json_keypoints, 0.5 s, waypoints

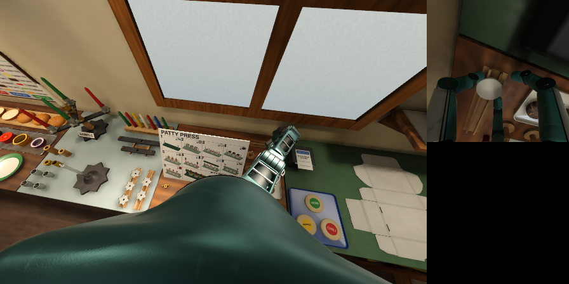R 585 -288 22, 0 0 -100, -99 14 0, 59, tips 0 -37 153, 32 18 152, -33 19 153. Base. Camera 97 11 797, 50 9 -86, 17 -99 0
{"arm": {"points": [585.3, -287.3, 142.4, 624.0, -293.2, 22.3, 546.2, -282.0, 22.4], "thumb": [0.0, -37.4, 152.9], "index": [31.8, 18.4, 152.4], "middle": [-33.5, 19.3, 152.6]}, "base": [0.0, 0.0, 0.000]}

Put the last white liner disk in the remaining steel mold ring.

{"arm": {"points": [578.8, -284.5, 159.8, 604.8, -288.6, 39.8, 552.3, -281.0, 39.9], "thumb": [0.0, -28.0, 150.5], "index": [20.5, 12.2, 149.1], "middle": [-21.0, 11.5, 148.8]}}
